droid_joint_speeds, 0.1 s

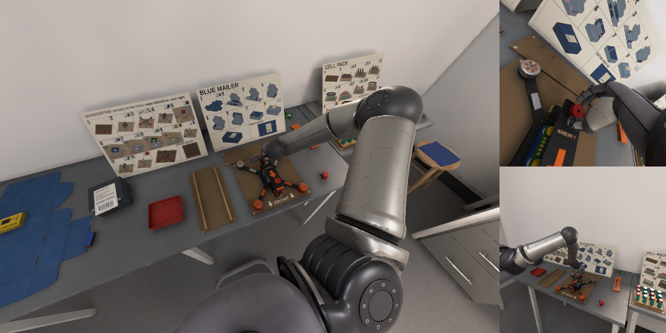R joints 126 44 14 109 41 32 -69, 511 -263 73, -1 1 -100, 96 -26 -1, 31, tips 13 18 104, 20 61 106, 5 61 105, -8 34 55. Torso joints 813. Base. Head -22 55. Camera 117 -30 665, 53 -21 -82, -38 -93 0

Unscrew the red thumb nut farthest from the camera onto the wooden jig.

[-0.44, -0.45, 0.54, -0.56, 1.45, 1.19, 1.00, 0.61, 0.000, 0.000, 0.000, 0.000, 0.000, 0.000, 0.000, 0.000, 0.000, 0.000, 0.000, 0.000, 0.002, 0.000, 0.000, 0.00, 0.00, 0.00]
